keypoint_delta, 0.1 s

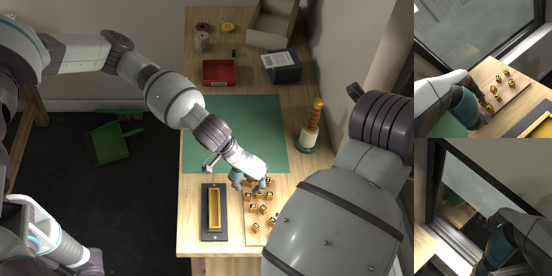R 345 654 402, 0 100 0, 98 0 18, 119, tips 21 -14 152, 30 130 154, 6 130 155. L 129 1176 734, 0 100 -1, -99 0 15, 16, tips 21 -33 153, 23 -84 155, 8 -54 93. Base. Camera 1244, 0 78 62, 100 -1 0

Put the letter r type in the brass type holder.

R500500500t500500500 L504509494504500499496500501t500500500i499500499m500500500
